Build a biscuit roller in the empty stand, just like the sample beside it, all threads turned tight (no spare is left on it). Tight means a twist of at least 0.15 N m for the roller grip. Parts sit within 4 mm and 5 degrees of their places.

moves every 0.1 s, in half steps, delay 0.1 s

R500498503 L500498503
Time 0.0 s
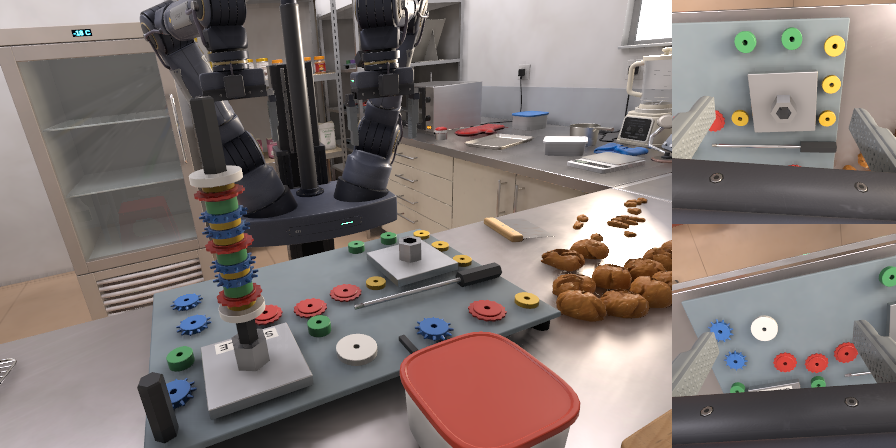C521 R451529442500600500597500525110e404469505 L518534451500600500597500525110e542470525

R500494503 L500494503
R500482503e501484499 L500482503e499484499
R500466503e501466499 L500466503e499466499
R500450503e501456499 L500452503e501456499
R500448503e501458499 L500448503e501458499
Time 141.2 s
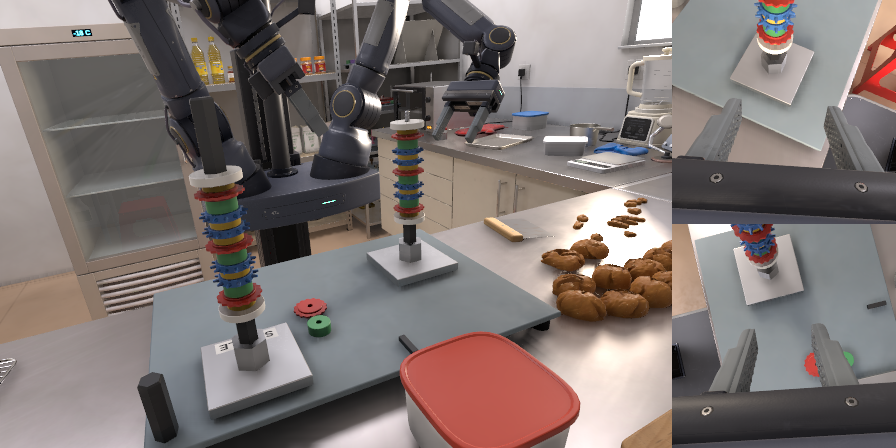C521 R486521411549587509518500402044e406449459 L553538459447571453434500575067e545449534

R402522451501520504500
R402526448501520504500
R407528443500520503500
R412532438500518503500
R418536432500518503500
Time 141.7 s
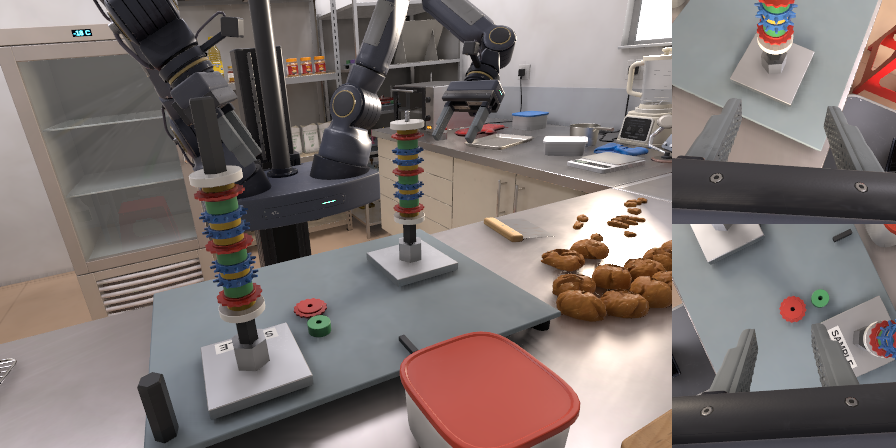C521 R461528396547588500499500400044e399449461 L553538459447571453434500575067e545449534

R429540426499518504500 L499498501
R439544419499518504500e499526448
R453546414499516501500e503534438
R462550408499516501500
R474552407500516503500
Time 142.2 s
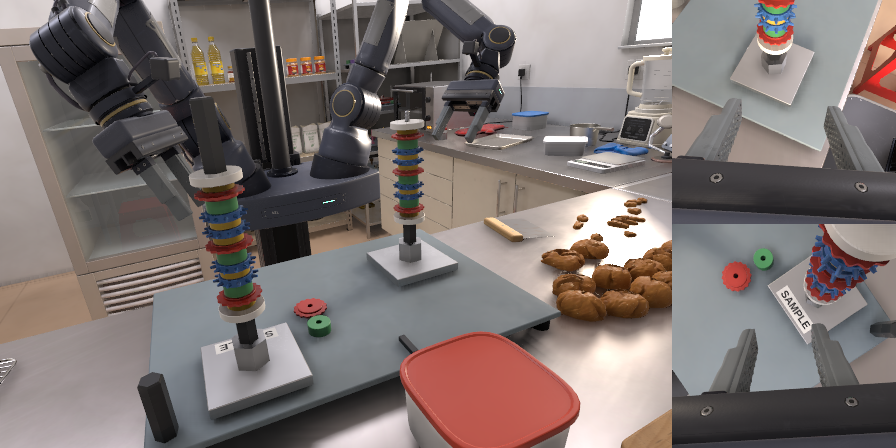C521 R445540375544589493484500401044e399455450 L553538459447571453434500575067e545449534

R487550408500514503500
R491552407499514501500
R496554405499514501500
R499552408499512501500
R499552414499512501500
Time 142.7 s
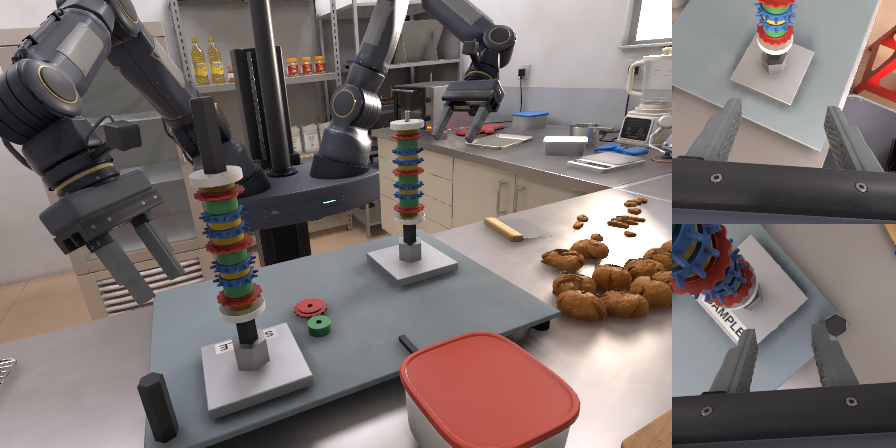C521 R442556347541590488471500404044e407475427 L553538458447571453434500575067e545449534

R499546431499510501500
R500538455500506500500
R500534477
R500534494
R501520501
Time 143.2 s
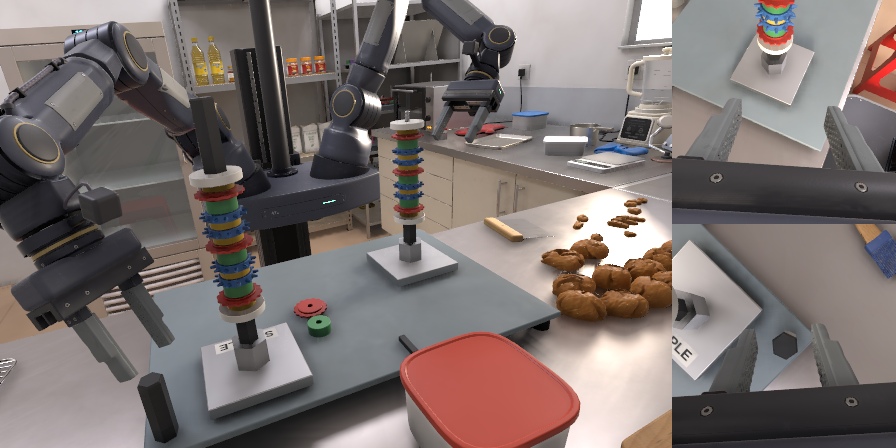C521 R441566336540591486466501406044e410488418 L553538458447571453434500575067e545449534

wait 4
R501498501
hold
hold
R500498503
hold
hold
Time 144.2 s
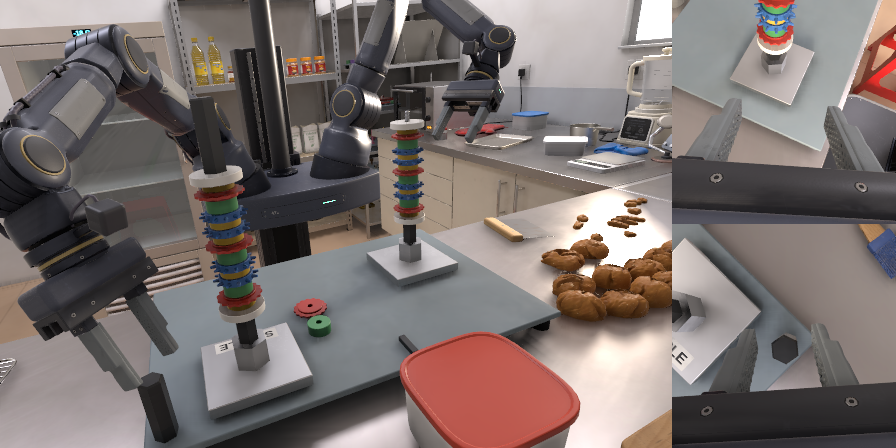C521 R442568336540591486466500406044e410489418 L553538458447571453434500575067e545449534

R500512503499498501500
R499526504499494501500
R499538504
R500542503
R500542503
R497540503
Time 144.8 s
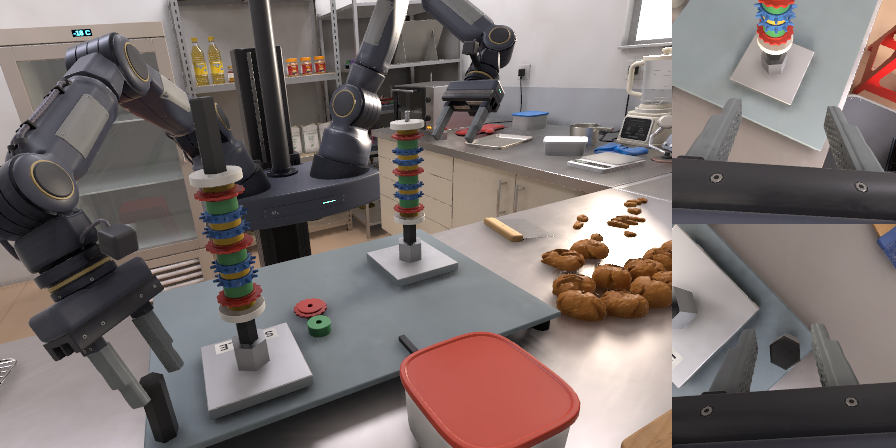C521 R442575336540591487469500405044e410493416 L553538458447571453434500575067e545449534

R497532503
R500522503
R501510501
hold
R499498501
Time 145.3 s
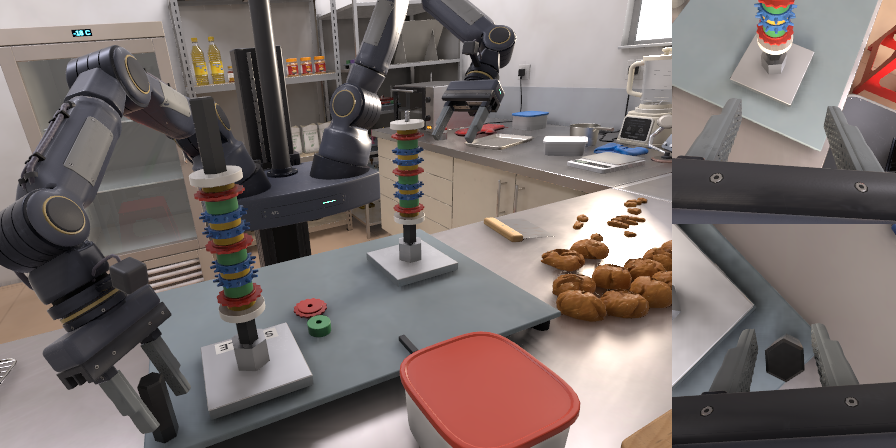C521 R442583336540591487469500405044e410497415 L553538458447571453434500575067e545449534

R497498503500500500473
hold
hold
hold
hold
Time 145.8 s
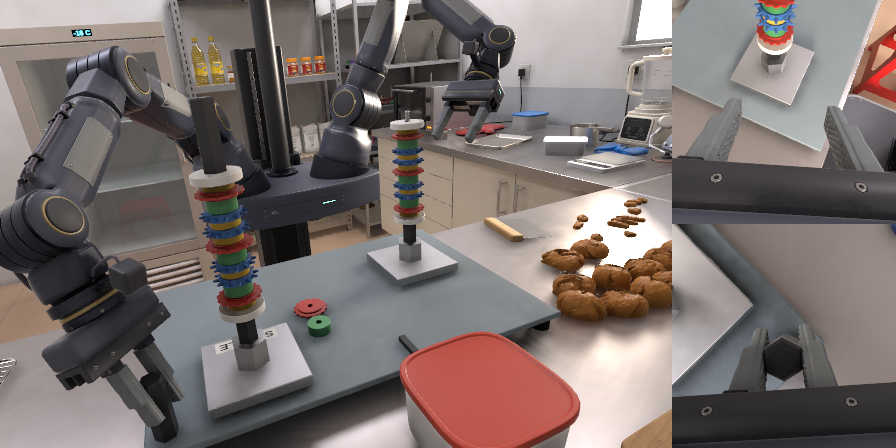C521 R442583336540591487469500405024e410497415 L553538458447571453434500575067e545449534

hold
R501494501500500500492
R501478501
R500458503
R499442513500498500500
R497434525500494500500
R496424544500490500500
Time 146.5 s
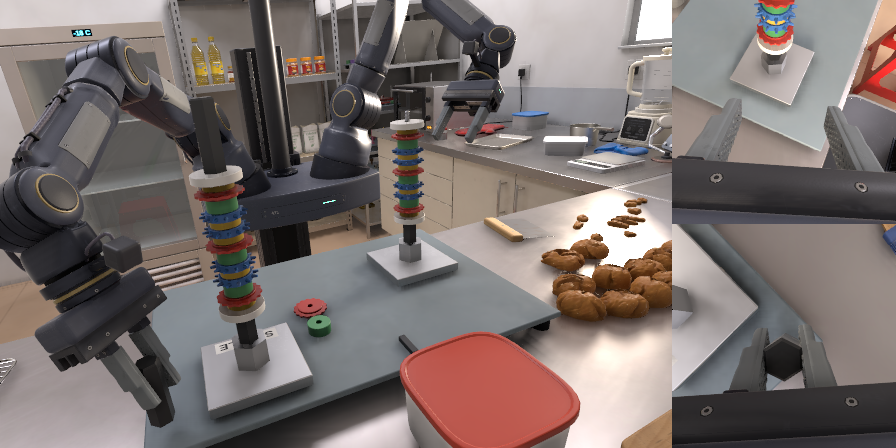C521 R442576337540591487469500405023e410492417 L553538458447571453434500575067e545449534

R494416559500486500500
R494410571501484499500
R494408574501484499500
R496408575500484500500
R500410576500482500500
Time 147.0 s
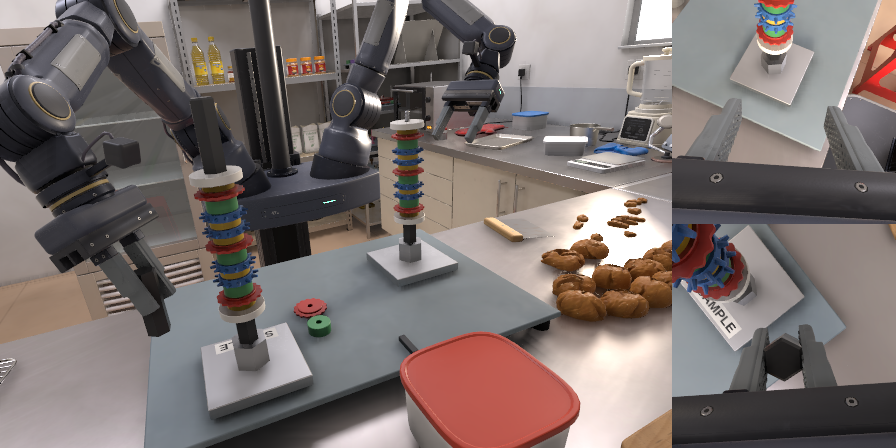C521 R441552354542591492482500402023e404468433 L553538458447571453434500575067e545449534

R507414578501480499500
R517414579501478499500
R533420578501476501500
R544428575501476501500
R561436572500474500500
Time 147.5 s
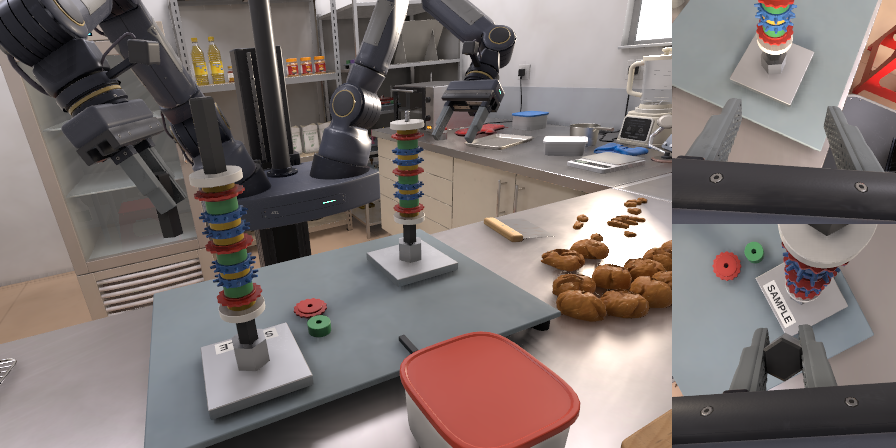C521 R444532372542591499498499400023e401457446 L553538459447571453434500575067e545449534

R571444568500472500500e504484524
R583454564501472499500
R588462557501474499500
R592468555500474500500
R593470557500474500500
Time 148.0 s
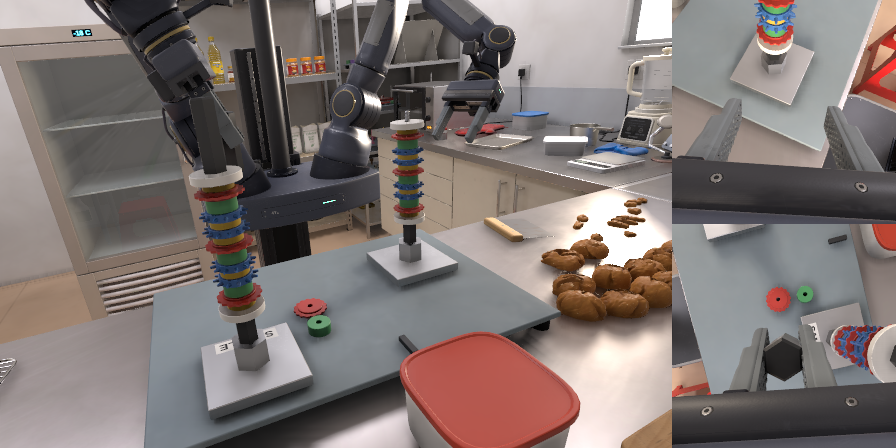C521 R464518389541591509523500403023e404452452 L553538458447571453434500575067e545449534

R592472555500476500500
R595472558501474499500
R592474558501476499500
R591474559500476500500
R591472562499476499500
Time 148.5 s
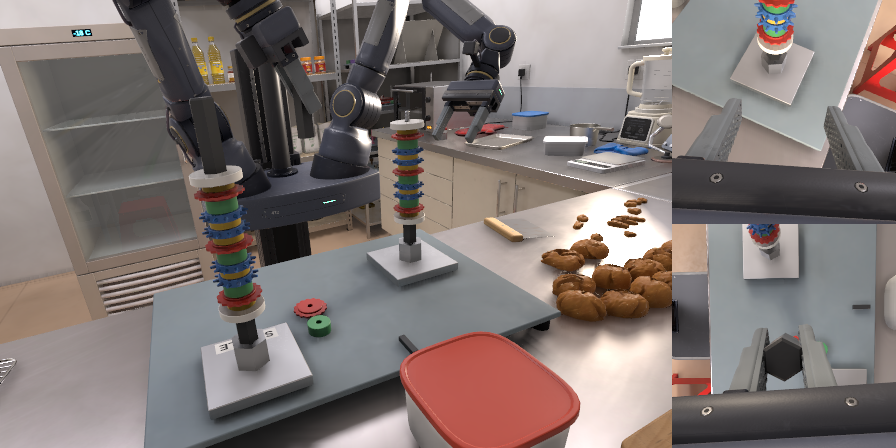C521 R492510405537591520547500411023e417453450 L553538458447571453434500575067e545449534

R588474562499478499500
R588476562500480500500
R586480564501478499500
R574486554501482499500
R555494541499488499500
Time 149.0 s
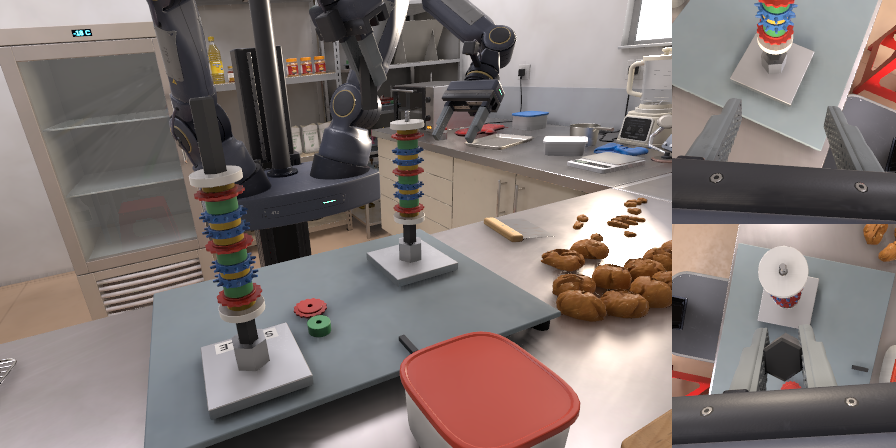C521 R516505421533591527564500423023e433456449 L553538459447571453434500575067e545449534

R540506531
R527516521
R514512511501500499500
hold
hold
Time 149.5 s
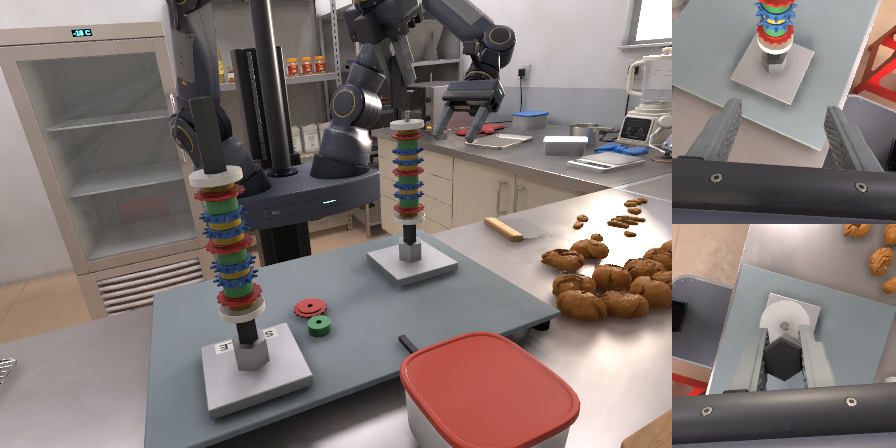C521 R525507427532591528567500425023e438457450 L553538459447571453434500575067e545449534

hold
hold
hold
R494500500
R493500501
hold
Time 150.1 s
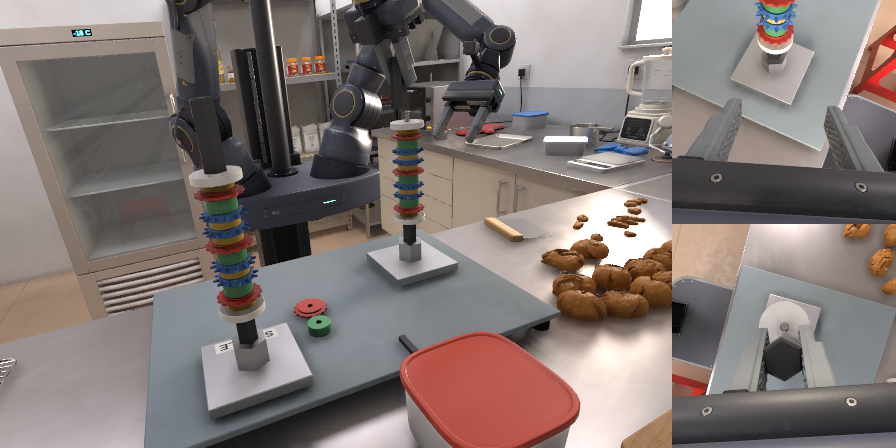C521 R524507427532590528567500425023e437457450 L553538459447571453434500575067e545449534

R496498501
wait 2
R506500508
R513502516
R517502520
R516502518
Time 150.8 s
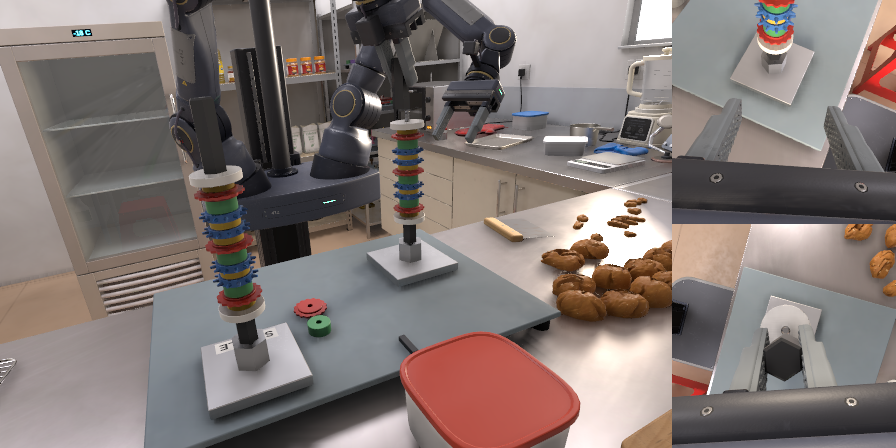C521 R526507429532590528567500425023e439457450 L553538459447571453434500575067e545449534

hold
R500498503
hold
hold
hold
R497502503
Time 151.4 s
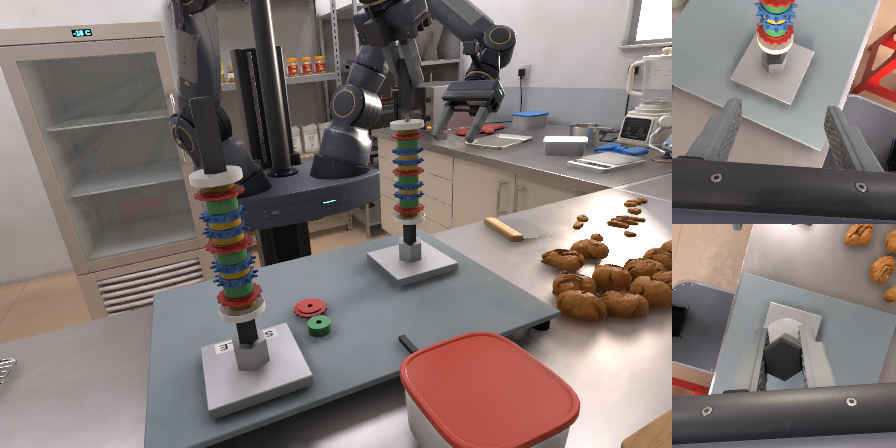C521 R528508430532590528567500425023e440457451 L553538459447571453434500575067e545449534

R497506503
R496506501
R497506500
R497508500
R499510501
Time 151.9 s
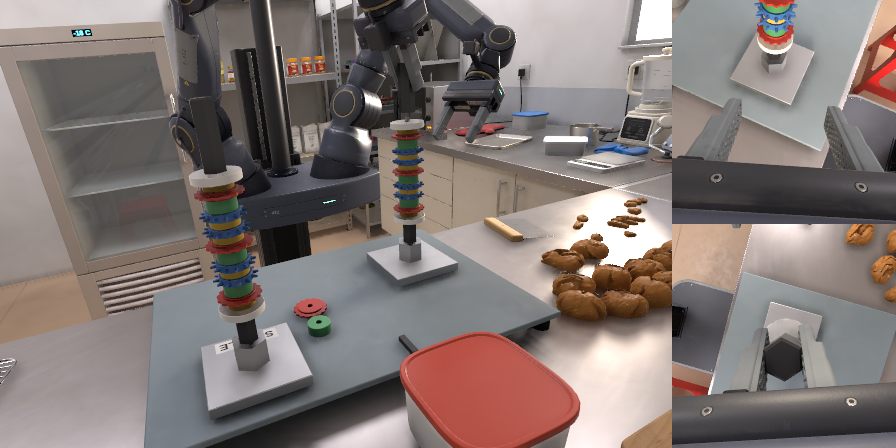C521 R528510430532590528567500425023e440457450 L553538459447571453434500575067e545449534

R497508503
R497506503
R496504501
R497504500
R497506500500500500500
R497498500
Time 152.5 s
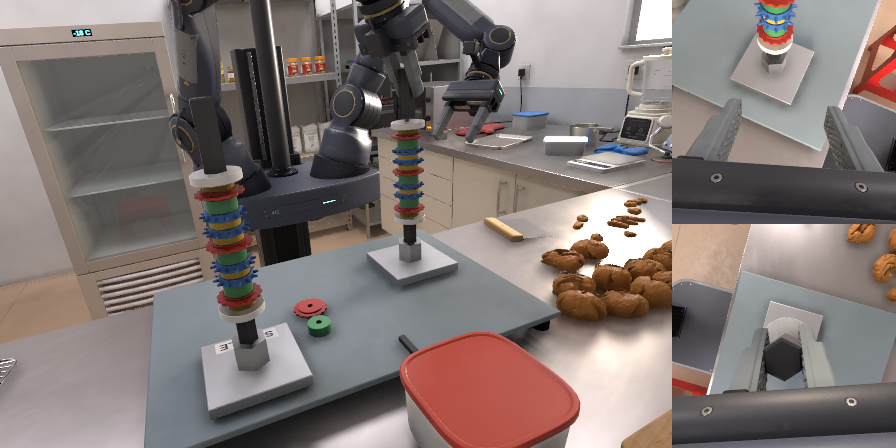C521 R528512430532591528567500425023e440457450 L553538459447571453434500575067e545449534

hold
hold
R497498503
hold
hold
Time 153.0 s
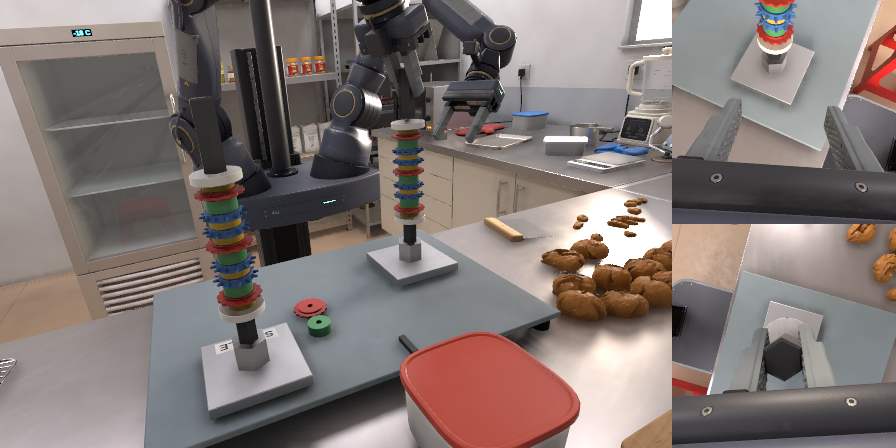C521 R528512430532591528567500425023e440457450 L553538459447571453434500575067e545449534

R496498501500500500517
hold
hold
hold
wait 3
R497500500497500503500
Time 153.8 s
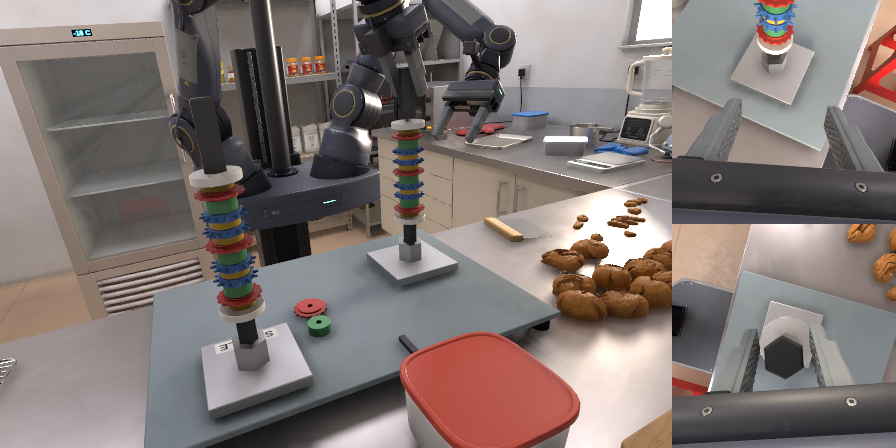C521 R528511430532591528567500425040e440457450 L553538459447571453434500575067e545449534

R497500500493500507500
R494500500486500514500
R492502497482500518500
R492500497480500523500
R490500496479500524500
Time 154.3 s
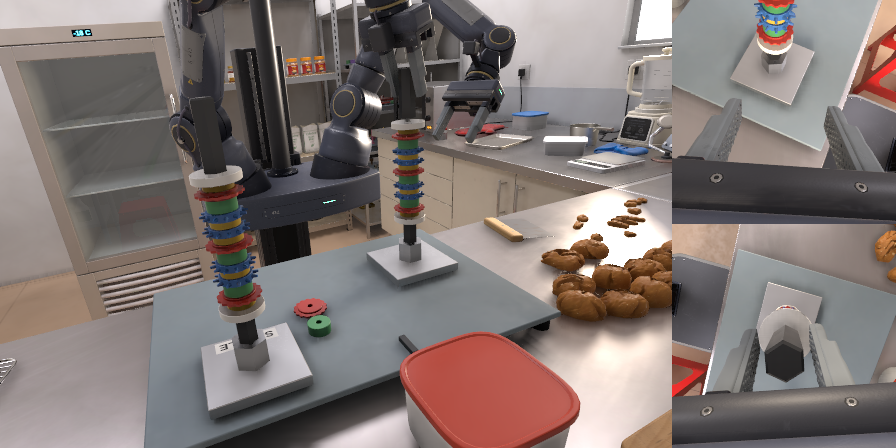C521 R527512430521596519567500425040e443457453 L553538459447571453434500575067e545449534

R492500497479500524500
R492500497480500523500
R494500497483500517500
R494498497489498511500
R494498500493466507500
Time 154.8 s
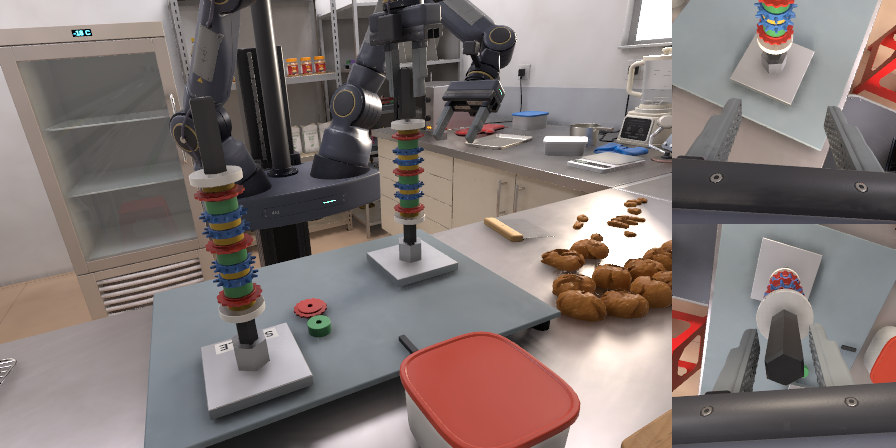C521 R526512428502600501567500426040e453458459 L553538459447571453434500575067e545449534

R496500501497426503500
R497500500500402500500
R497498500500396500500
R496498501500396500500
R497498503500396500500
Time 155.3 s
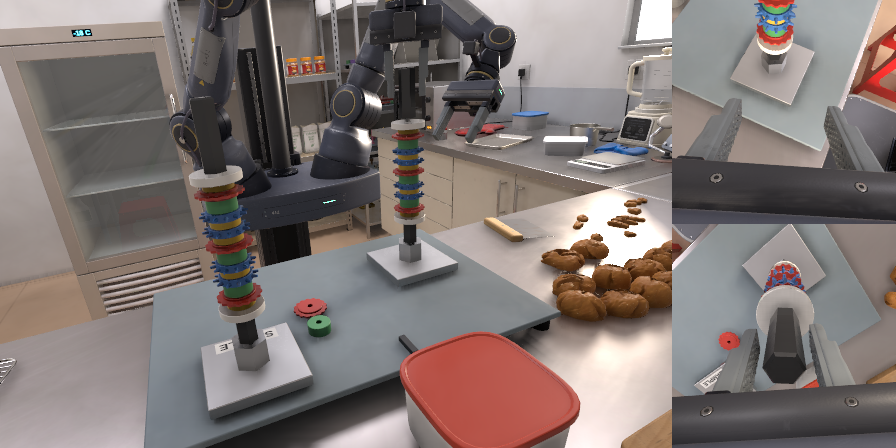C521 R526512428500600500599500490040e453460457 L553538459447571453434500575067e545449534

R496498501501398499500
R497498500501396499500
R497500500500398500500
R497500503499396499500
R497498503499396499500e496512479
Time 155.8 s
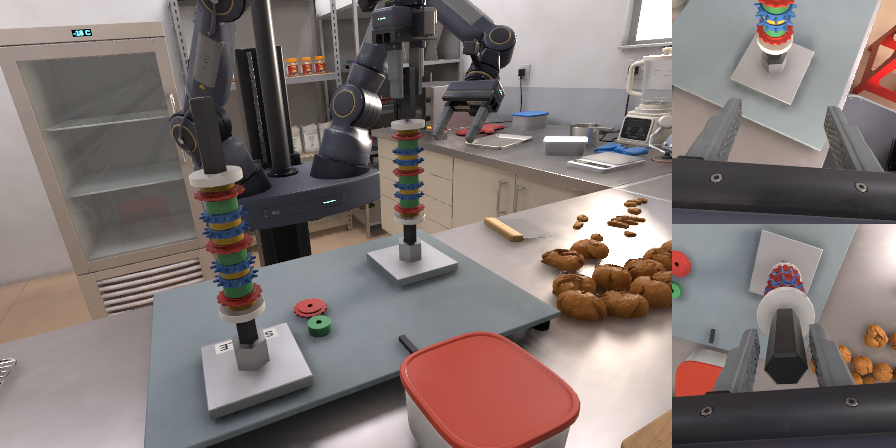C521 R526512428500600500559500581040e451462452 L553538459447571453434500575067e545449534

R496498501500398500500
R497500500500398500500
R499498501500394500500
R497498503500396500500
R496498501500398500500
